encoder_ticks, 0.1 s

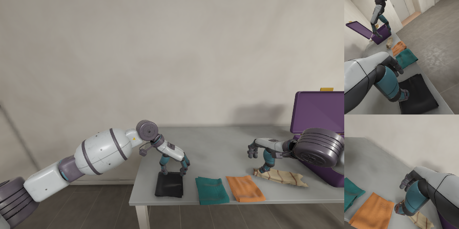R joints 66 79 -38 125 50 -62 48, 671 -391 958, 14 0 -99, 99 0 14, 55, tips 21 20 153, 30 96 154, 6 96 155. L joints 91 35 -63 103 -92 72 148, 675 -9 893, 0 0 -100, 0 100 0, 58, tips 22 -19 153, 30 -97 155, 6 -97 155. Torso joints 403. Base. Head 0 24. Camera 240 0 1389, 91 0 -41, 0 -100 0
2804,2945,1620,3469,2621,1348,2596,55,21,20,153,30,96,154,6,96,155,3084,2449,1336,3216,999,2863,3737,58,22,-19,153,30,-97,155,6,-97,155,403,0,0,2048,2048,2322

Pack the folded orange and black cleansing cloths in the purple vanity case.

2802,2938,1617,3472,2615,1340,2601,57,22,18,153,30,96,154,6,97,155,3081,2451,1335,3215,998,2862,3734,58,22,-19,153,30,-97,155,6,-97,155,403,0,0,2048,2048,2322
